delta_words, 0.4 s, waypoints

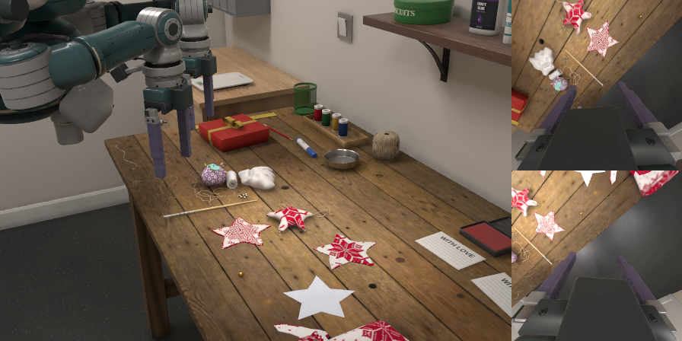R -158 397 907, 0 100 0, -37 0 -93, 80. L -136 414 1173, 0 100 0, -37 0 -93, 80. Camera 1436, -2 42 91, 100 4 0

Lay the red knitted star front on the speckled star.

R right 4 near 12 L right 26 down 7 near 8 tipnear 1 ccw 2 tipright 3 close 28
